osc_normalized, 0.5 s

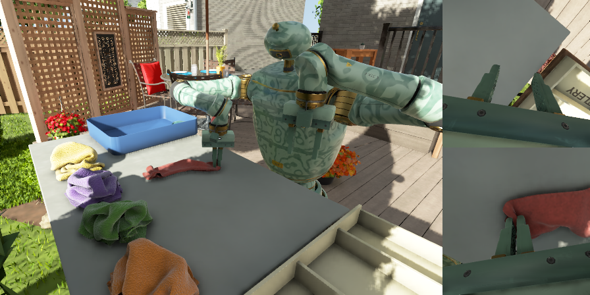R 466 -37 816, 2 -2 -100, 84 -55 3, 4. L 444 288 972, 0 0 -100, -35 94 0, 50. Base. Camera 975 620 1232, -58 -72 -39, -78 62 1

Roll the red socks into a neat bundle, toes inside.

[0.012, -0.012, 0.002, 0.000, 0.000, 0.000, 0.89, 0.000, 0.000, 0.000, 0.000, 0.000, 0.000, 0.09, 0.000, 0.000, 0.000]
